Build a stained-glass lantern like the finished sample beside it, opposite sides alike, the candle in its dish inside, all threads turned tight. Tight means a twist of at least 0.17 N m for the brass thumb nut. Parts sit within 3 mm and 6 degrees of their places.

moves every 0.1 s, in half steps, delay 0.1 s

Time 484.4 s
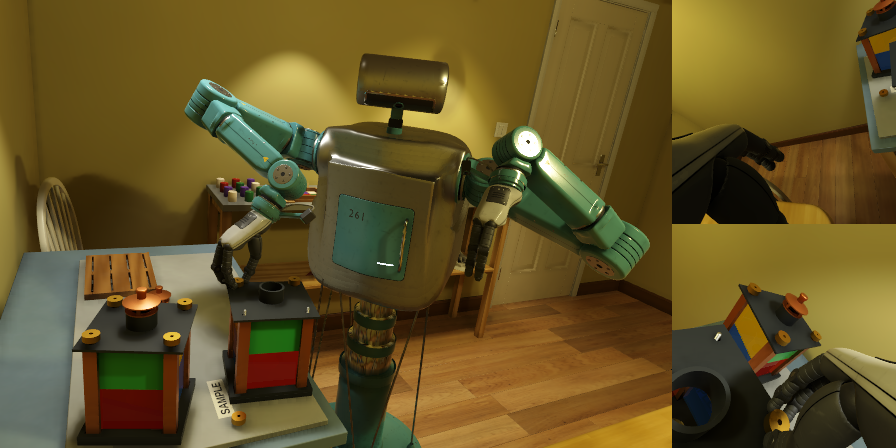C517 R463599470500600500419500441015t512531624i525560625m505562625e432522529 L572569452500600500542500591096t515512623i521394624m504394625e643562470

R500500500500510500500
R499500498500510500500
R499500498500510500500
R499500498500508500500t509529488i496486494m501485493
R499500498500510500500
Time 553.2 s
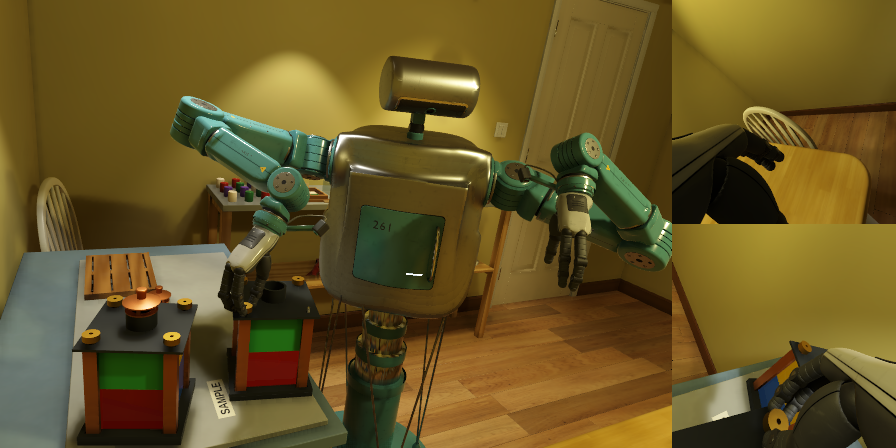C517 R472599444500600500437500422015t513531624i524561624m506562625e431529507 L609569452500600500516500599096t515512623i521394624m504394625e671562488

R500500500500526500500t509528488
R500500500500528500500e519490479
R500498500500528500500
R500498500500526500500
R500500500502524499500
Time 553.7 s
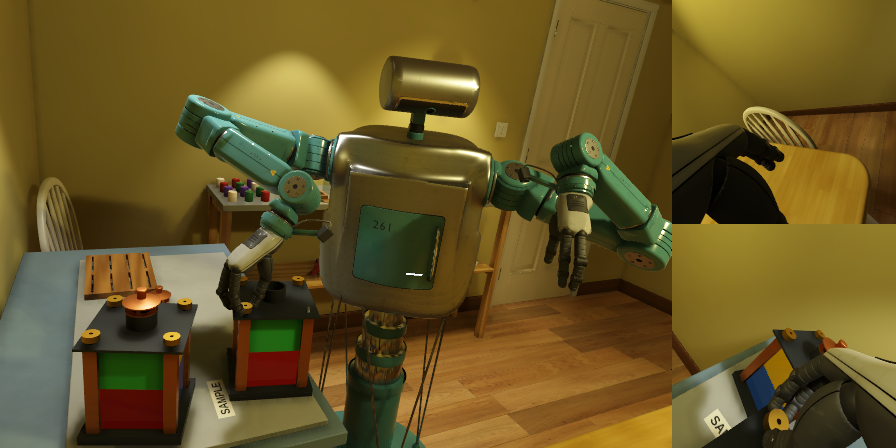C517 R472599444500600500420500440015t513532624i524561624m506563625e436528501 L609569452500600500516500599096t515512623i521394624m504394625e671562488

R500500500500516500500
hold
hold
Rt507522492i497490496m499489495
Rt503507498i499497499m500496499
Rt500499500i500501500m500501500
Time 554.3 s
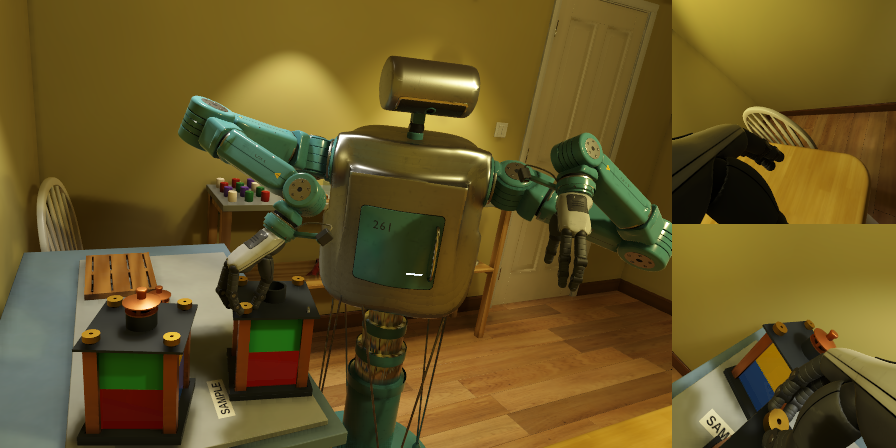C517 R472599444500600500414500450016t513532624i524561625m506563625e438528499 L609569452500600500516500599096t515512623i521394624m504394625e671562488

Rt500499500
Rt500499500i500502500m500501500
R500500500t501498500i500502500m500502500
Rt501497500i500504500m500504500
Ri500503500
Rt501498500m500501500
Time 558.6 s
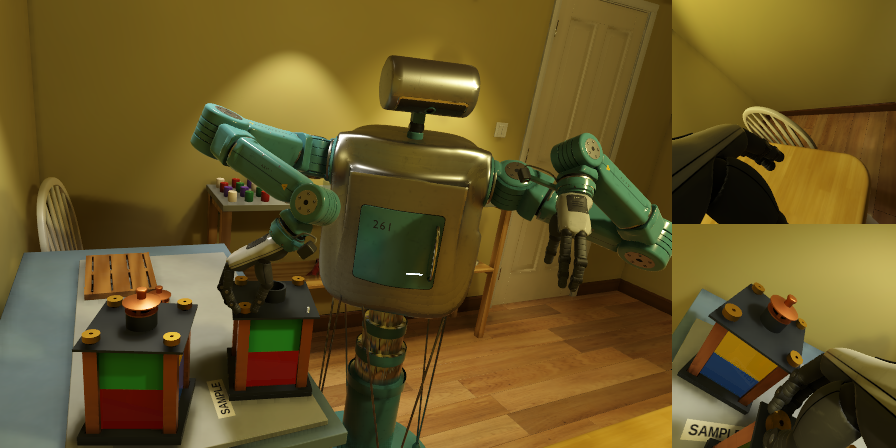C517 R472599444500600499400500506015t513532623i524559624m508565626e447530490 L609569452500600500516500599096t515512623i521394624m504394625e672562488

hold
R501500502500500500500
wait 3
R500500500
hold
Rt508528489
hold
Rt506520493i498493498m498486494
Rt502506499i499498500m499496499
Rt500499500i500501500m500501500
Ri500501500m500501500
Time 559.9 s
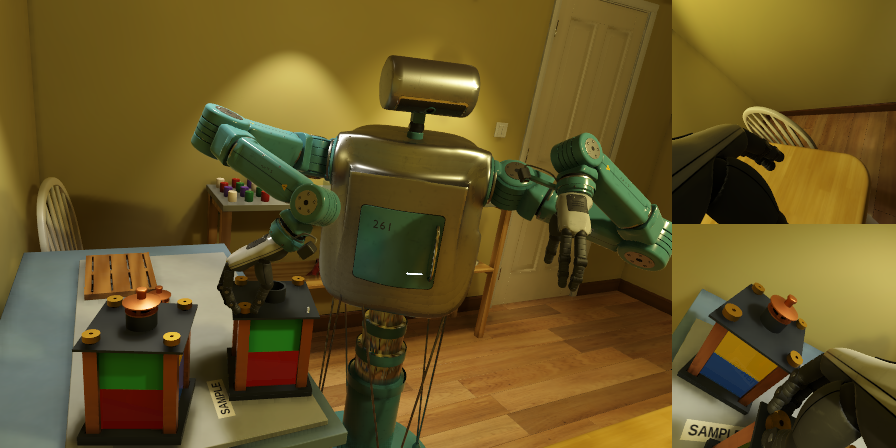C517 R471599444500600499400500506016t514531624i524560625m508565626e447530490 L609569452500600500516500599096t515512623i521394624m504394625e672562488

Rt500499499i500502499m500502499
Rt500498500i500502500m500502500
Rt500497500i500504500m501503500
hold
Rt500498500m500501500
Rt501498500i500502500m499499500
Ri500502501m498499500
Rt501499501m498499500
Ri500502501
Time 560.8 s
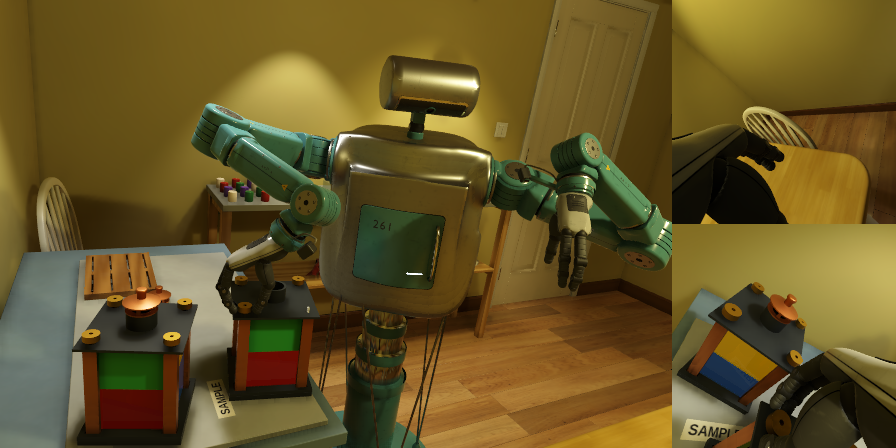C517 R472599444500600499400500506027t515526624i524567625m508569626e447531490 L609569452500600500516500599096t515512623i521394624m504394625e672562488

R500500503500496500500i499501500
R498498507502484499500
R496496508502464499500
R497498505500430500500
R497500503500402500500e443492557
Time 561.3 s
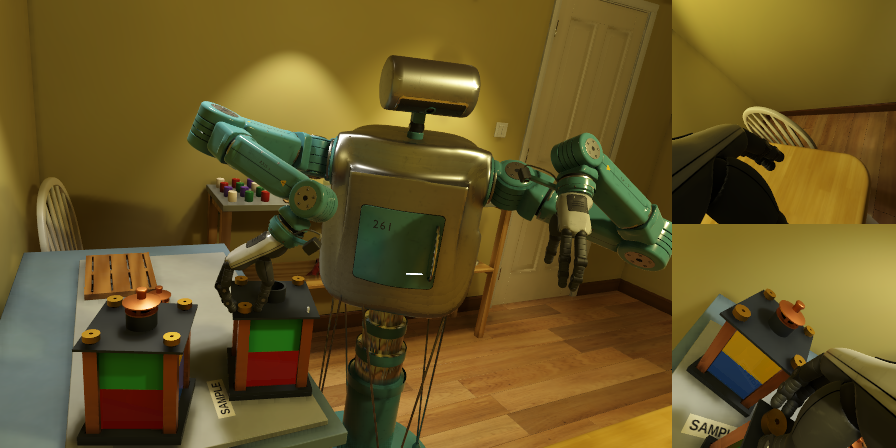C517 R471598445501600500401501487028t515526625i523568626m507569626e444530492 L609569452500600500516500599096t515512623i521394624m504394625e672562488

R498500501500390500500
R501500502500388500500e435500582
R501500502500388500500
R500498500500390500500
R497498500499396498500e457522580
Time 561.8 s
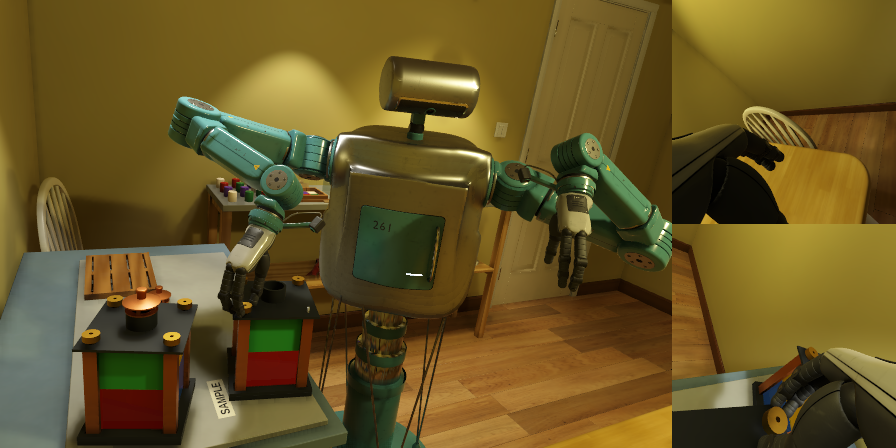C517 R471598445500600501459500409028t515526625i523568626m507569626e428530511 L609569452500600500516500599096t515512623i521394624m504394625e671562488

R498500501500404497500
R499500498499434498500
R497500497499472498500
hold
hold
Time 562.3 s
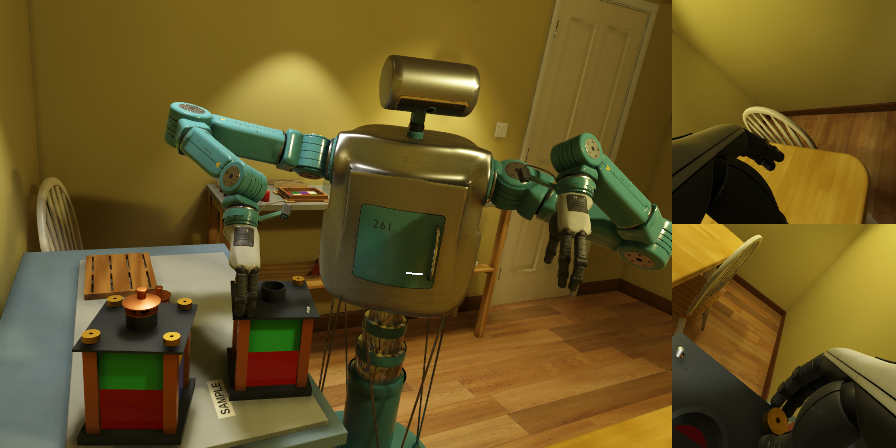C517 R471598445500600500517500401028t515526625i523568626m507569626e421534524 L609569452500600500516500599096t515512623i521394624m504394625e672562489

R502502499t500502500i500498500m500498500
Rt500506500i500495500m500494500
R500502497i500495500
Rt500505500i500494500m500494500
Rt500502499i500499499m500499499
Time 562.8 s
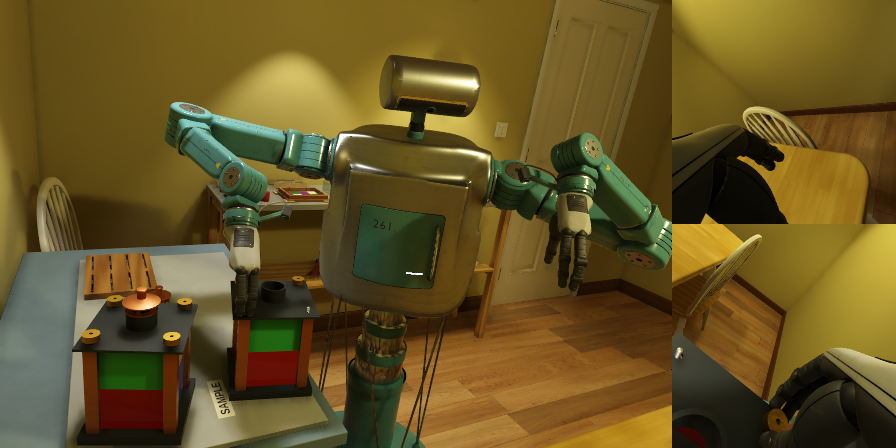C517 R471598445500600500516500401020t515529625i524564626m507564626e421534524 L609569452500600500516500599096t515512623i521394624m504394625e672562488

Rt501513496i499494498m499494497
Rt503525491i498489496m499489495
Rt503532487i498485495m499485494
R500500500
Ri498485495
R502500499500502500500m500486494
R502500499500510500500
R502500499500520500500
R502500499500526500500
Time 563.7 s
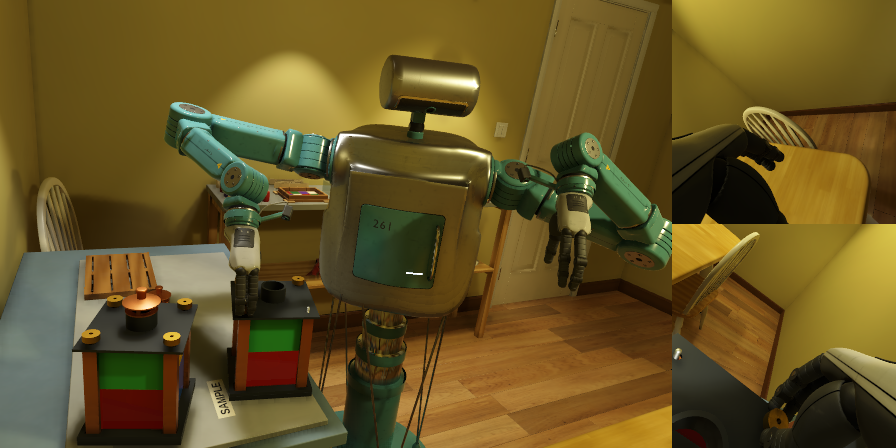C517 R471599445500600500513500401016t515531624i524562625m506563625e421534523 L609569452500600500516500599096t515512623i521394624m504394625e672562488

R502500499500526500500
R500500500500526500500
R500500500500526500500e509488485
R499500498501526502500
R499500498501526502500t508529487i497487495m499485493
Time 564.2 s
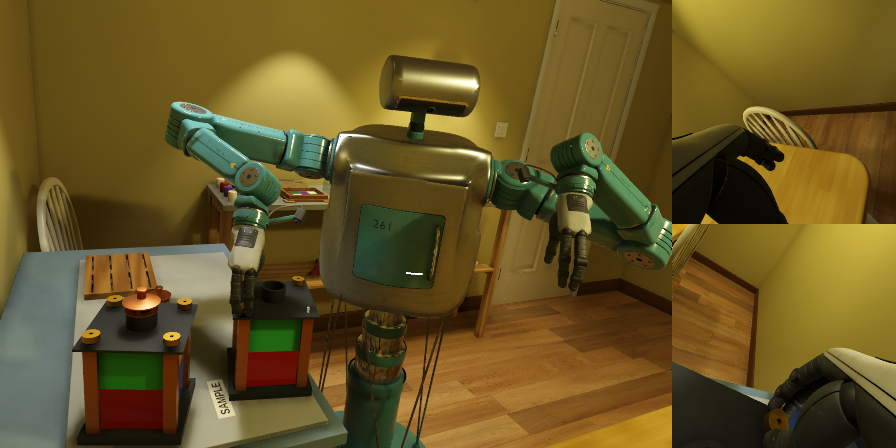C517 R471599445501600500489500401015t512532624i524561625m507563625e423533520 L609569452500600500516500599096t515512623i521394624m504394625e672562488

R499500498500528500500
R500500500500526500500
R500500500500520500500t510530488
R500500500500514500500
R497498500500510500500t513529488
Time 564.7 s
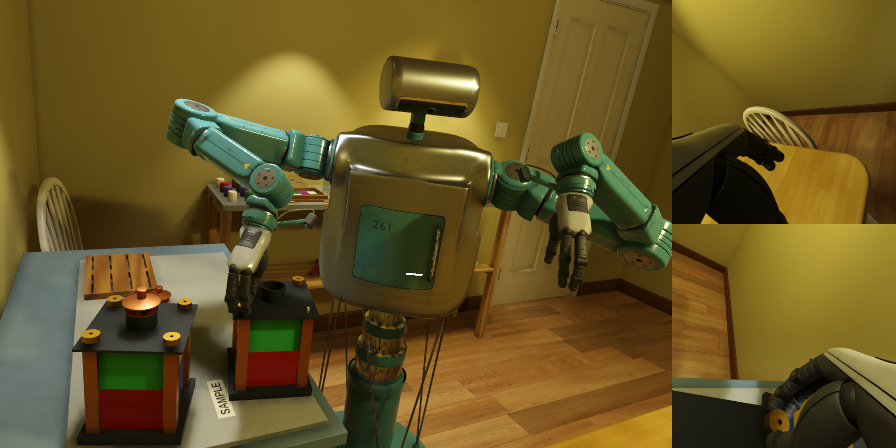C517 R472599445500600500467500405015t509532623i524560625m507564625e425532515 L609569452500600500516500599096t515512623i521394624m504394625e671562488

R497500500501510502500
R500500500500500500500
Rt514529488
hold
hold
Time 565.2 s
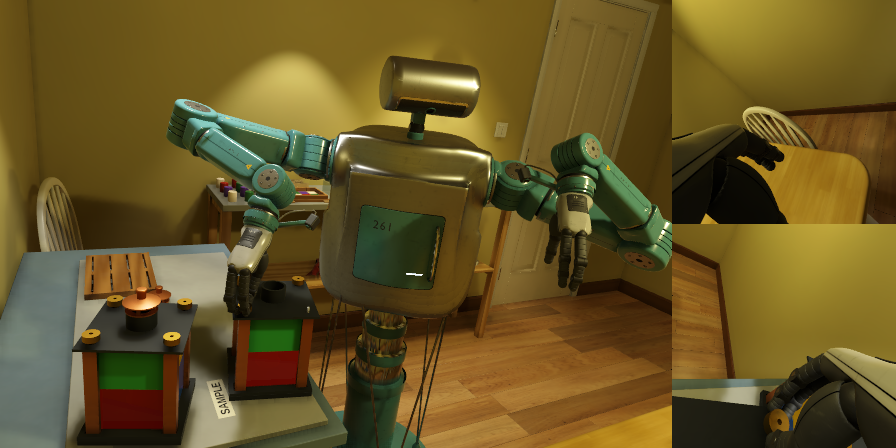C517 R472599445500600500464500407015t510532623i524561625m507563625e426532514 L609569452500600500516500599096t515512623i521394624m504394625e671562488

hold
Rt513528489i497488496
Rt507514496i499494498m499493497
Rt499500500i500500499m500500501
Rt499499500i500501500m500501500
Rt500499500i500502500m500501500
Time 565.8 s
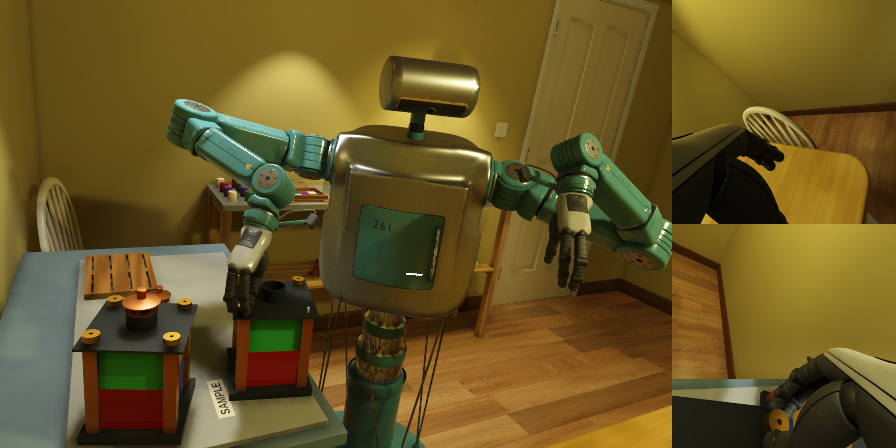C517 R472599445500600500465500406017t511531624i525561625m507564626e426532514 L609569452500600500516500599096t515512623i521394624m504394625e671562488

Rt501499499i500502500m500502499
Rt501497500i500503500m500503500
Rt503495500i499506500m500504499
Rt503496501m499502500
Rt503498501i500502501
Rt502500500
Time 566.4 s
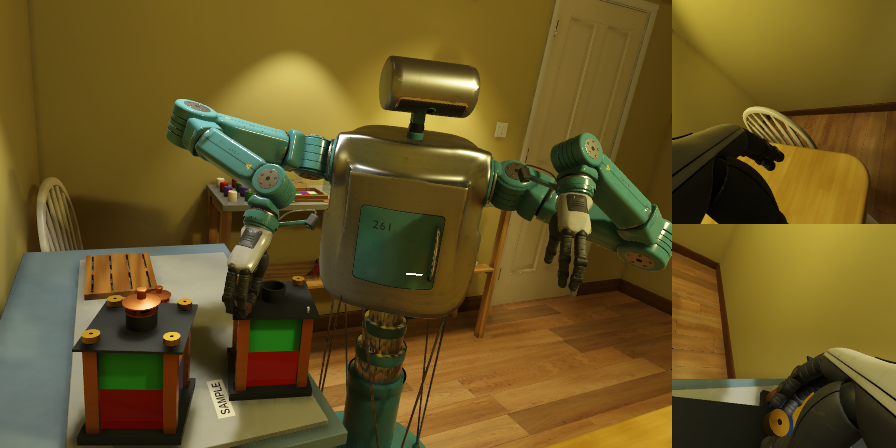C517 R472599445500600500464500407028t513525624i524568625m507569625e426532514 L609569452500600500516500599096t515512623i521394624m504394625e671562488

Rm500499500
hold
hold
R498478501t501497501i499504500m500503500
R494460505t501491501i499509500m500509500
R466466525500498500500t500490500i500510500m500510500
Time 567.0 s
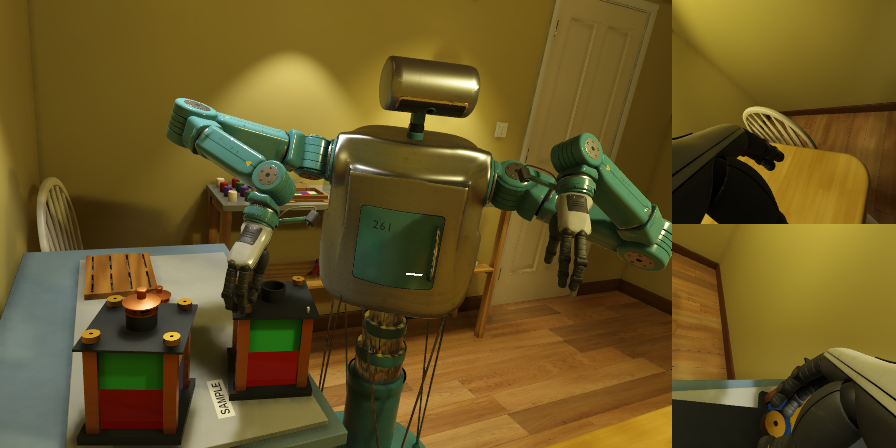C517 R471596445500600500464500407031t515524625i524570626m507570625e426531515 L609569452500600500516500599096t515512623i521394624m504394625e671562488

R439486548500494500500
R420510563500492500500
R413526567500492500500
R413536567500494500500
R414542568500494500500
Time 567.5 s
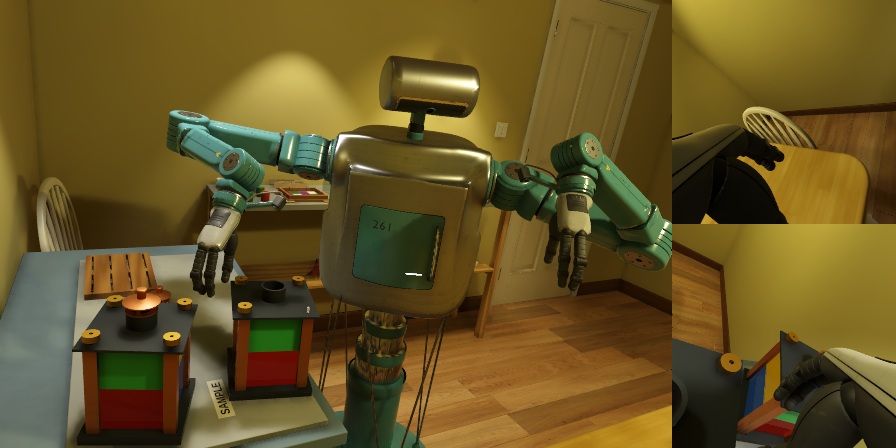C517 R453596459500600499469499405049t515515624i524578626m507579625e417539538 L609569452500600500516500599096t515512623i521394624m504394625e671562488

R414544568501494502500
R413546567501494502500
R414546566501492502500
R417548566500492500500
R417550566500494500500e534532579
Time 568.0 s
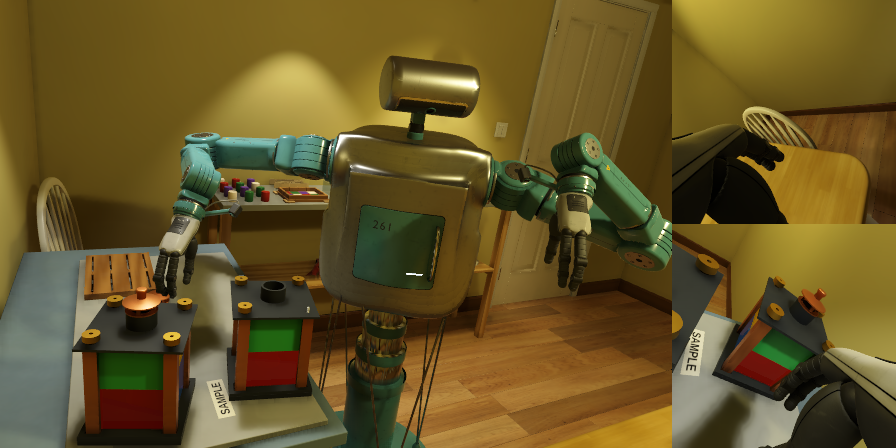C517 R430608476500600500476500403049t515515624i524579626m507579625e419555569 L609569452500600500516500599096t515512623i521394624m504394625e672562488

R416552564501494502500e531524563
R419554562501492502500e527516548
R420560561501492502500e521510535
R431564554e515506524
R443562544500496500500e506508508
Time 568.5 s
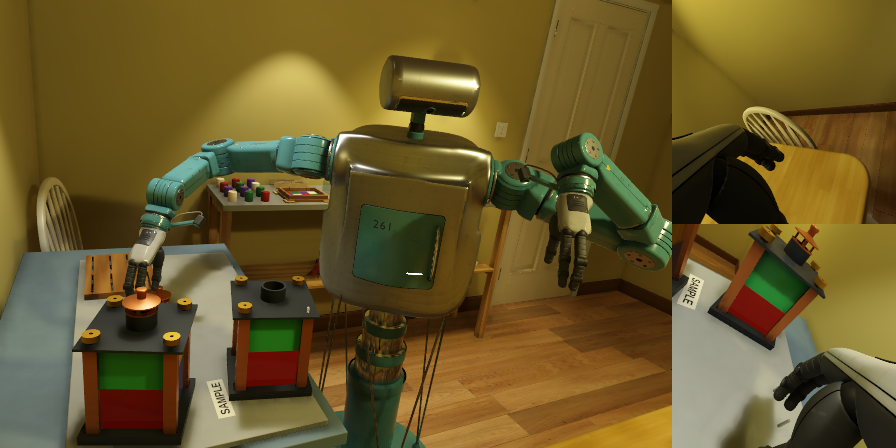C517 R408623493500600500481500402049t515515624i524579626m507579625e426561585 L609569452500600500516500599096t515512623i521394624m504394625e672562488

R465554526
R483542511
R497524503
hold
hold
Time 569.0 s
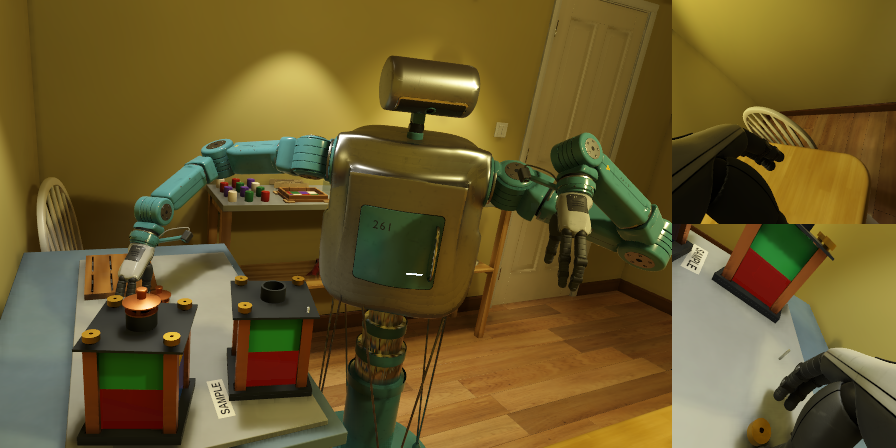C517 R401634498501600500483500402049t515515624i524579626m507579625e426562585 L609569452500600500516500599096t515512623i521394624m504394625e671562488

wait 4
R502498499
hold
hold
hold
R500520500t500506500i500494500m500495500
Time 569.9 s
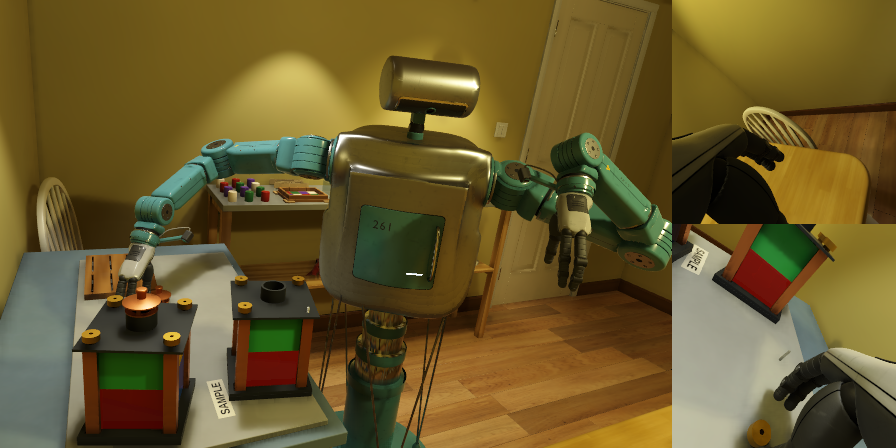C517 R402634498500600500483500402049t515515624i524579626m507579625e426562585 L609569452500600500516500599096t515512623i521394624m504394625e671562488

R498536501501498502500
R497538500i500494500m500495500
R497528500t500504500i500493500m500495500
R500516500t500504500i500493500m500495500
Ri500493500m500495500
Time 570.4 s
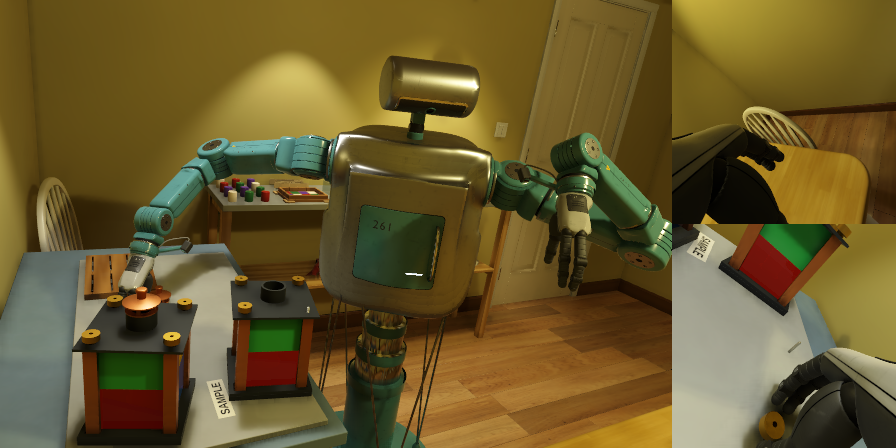C517 R401641498500600501484501401036t515521624i524571626m507573625e425561582 L609569452500600500516500599096t515512623i521394624m504394625e671562488

Rt500504500i500493500m500494500
Rt500504500i500493500m500495500
Rt500504500i500493500m500494500
Rt500504500i500493499m500494500
Rt501500500i499498499m500494500
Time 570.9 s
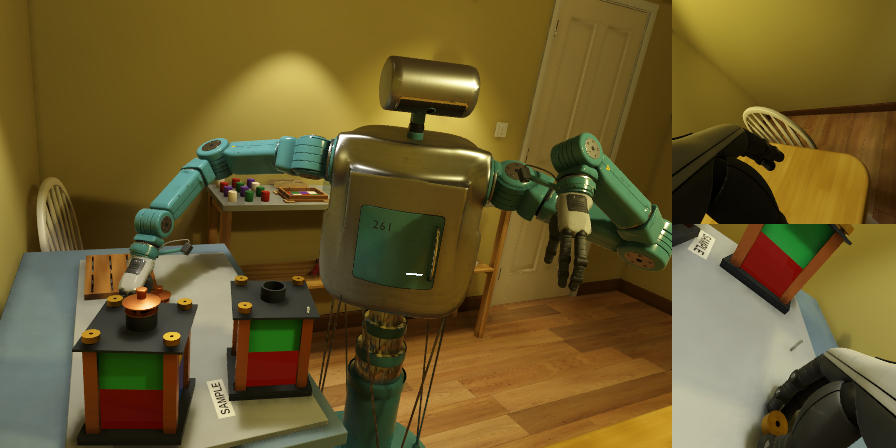C517 R401642498500600500484500401021t515526624i524560626m507564626e425561582 L609569452500600500516500599096t515512623i521394624m504394625e671562488

Ri499499499m500494500
Rt501504499i499496499m500499499
Rt500510498i499494499m500499499
R500496500t500512498
R500476500t500510498m500497498
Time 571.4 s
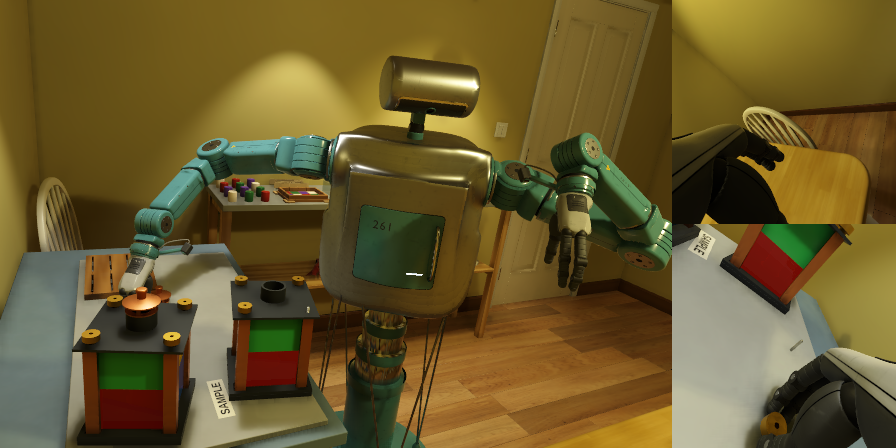C517 R401642498500600500484500401019t515526625i524558626m507560626e425561582 L609569452500600500516500599096t515512623i521394624m504394625e671562488

R502452499i499494498
R511422494500496500500m499496498
R524402488500490500500
R542396478500480500500t501510498i499493498e506492513
R558398470500472500500t502511497m500495498e497496497
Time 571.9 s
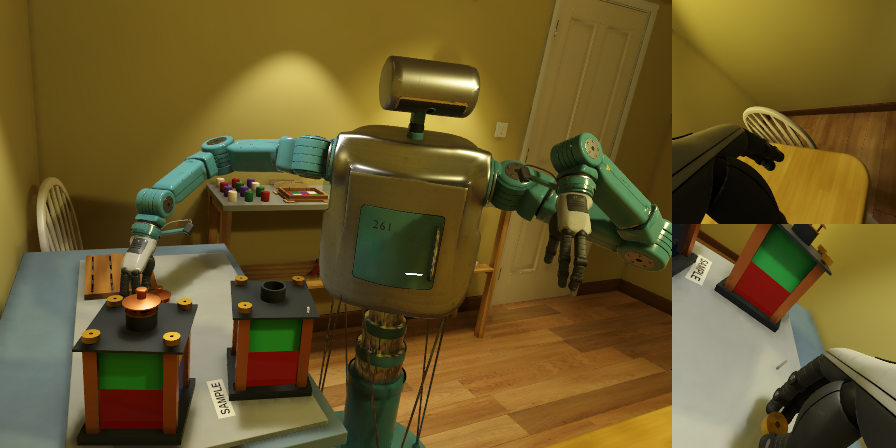C517 R404626497499600500487500401018t514527624i524558626m506560625e426559586 L609569452500600500516500599096t515512623i521394624m504394625e671562488

R573408463500466500500t502512497e490496485
R587420457500460500500
R594430454499456498500i498493497
R598440453500454497500
R601448450502452499500
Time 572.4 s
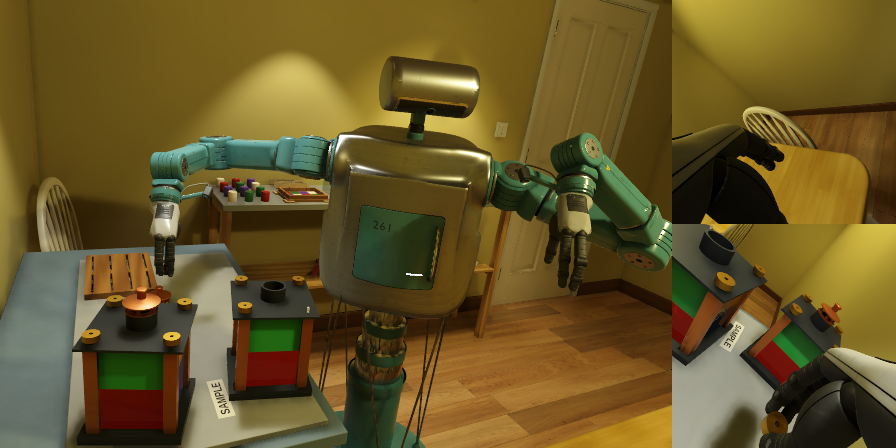C517 R424603487499600500520500402017t514527624i525558626m506560625e423556581 L609569452500600500516500599096t515512623i521394624m504394625e671562488

R603454449500452500500
R604460448499452498500
R607462448499450498500
R609466447500450500500
R609470447502450499500e493458381
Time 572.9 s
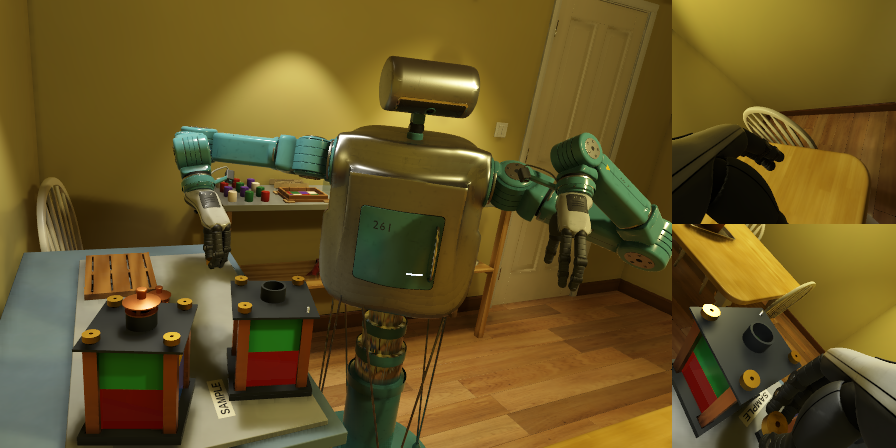C517 R452590474499600500561500421017t514527624i525558626m506560625e416549559 L609569452500600500516500599096t515512623i521394624m504394625e671562488

R609474447500450497500e506452378
R609476447499450498500e519452375 Le500500500
R610482445499448498500e531460371
R609494447500450500500e545474375
R598516453499456498500e551490386
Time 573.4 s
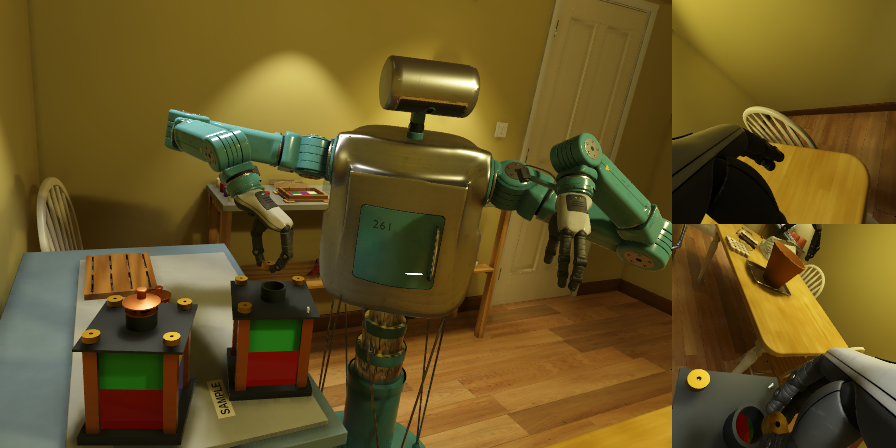C517 R482584460499600500590501457017t514527624i525558626m506560625e420537526 L609569452500600500516500599096t515512623i521394624m504394625e671562488

R580536462499462498500e546504411
R546546477499478498500
R516546492
R503528500
hold
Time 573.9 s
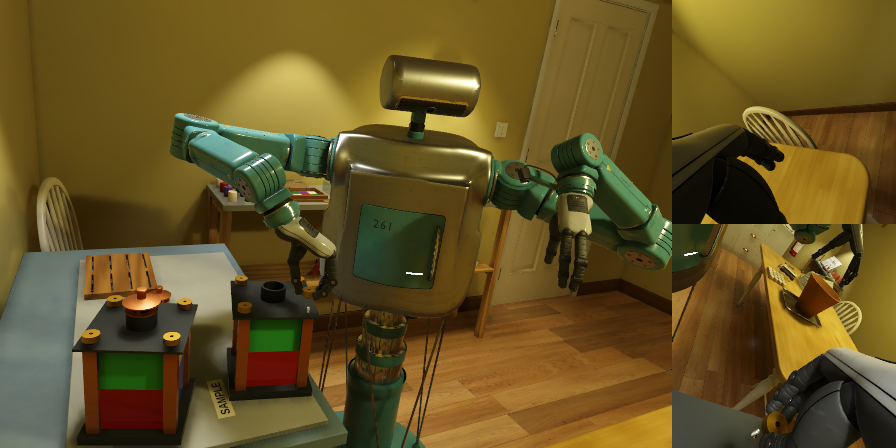C517 R499592451500600500599500483017t514527624i525558626m506560625e429538506 L609569452500600500516500599096t515512623i521394624m504394625e672562488

R500500500
hold
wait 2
R498500501
hold
hold
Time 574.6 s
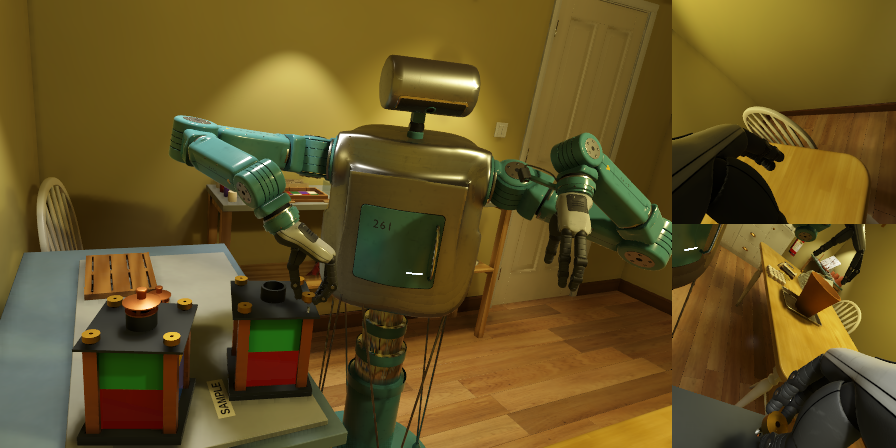C517 R499593451500600500598500483017t514527624i525558626m506560625e429538506 L609569452500600500516500599096t515512623i521394624m504394625e672562488

R500500500500498500500
hold
hold
R501502502
R503506503
R504508502
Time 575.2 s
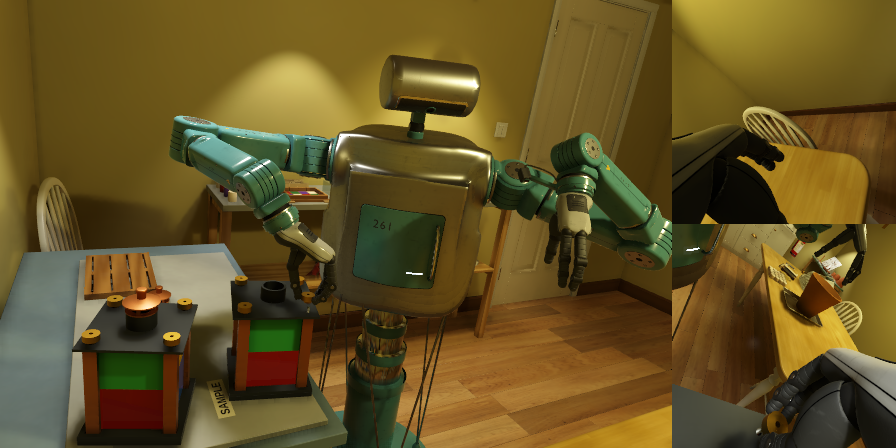C517 R499594451500600500599500484017t514527624i525558626m506560625e429539506 L609569452500600500516500599096t515512623i521394624m504394625e672562488

R503510500
R501512502
R500512500
R500510500
R500510500
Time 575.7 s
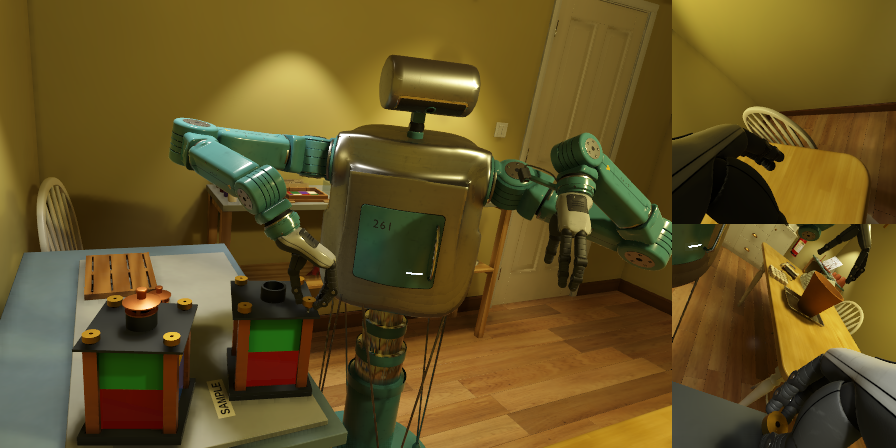C517 R500596452500600500599500484017t514527624i525558626m506560625e429540506 L609569452500600500516500599096t515512623i521394624m504394625e672562488

R500508500
R500504500
hold
hold
hold
R500502500500516500500
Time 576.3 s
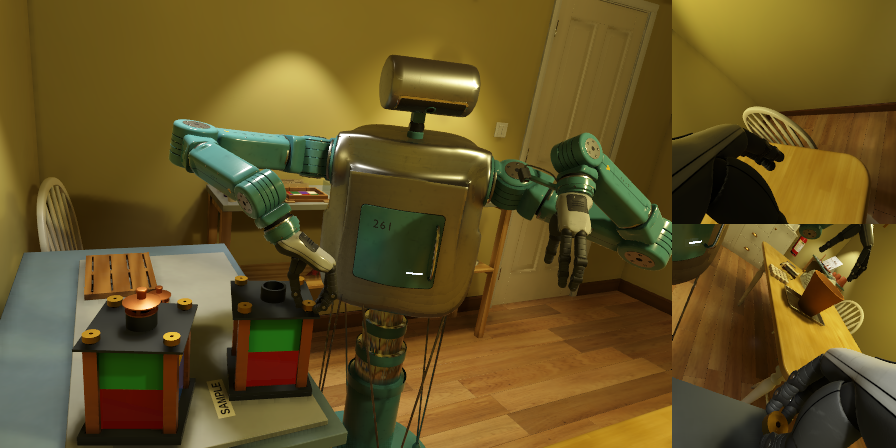C517 R500598452500600500599500484017t514527624i525558626m506560625e429540506 L609569452500600500516500599096t515512623i521394624m504394625e672562488

R500502500500534500500e493484514
R499502498500552500500e492468519
R499502498501566502500
R497502500500572500500t504512498i498493498m500496499
R498502501500572500500
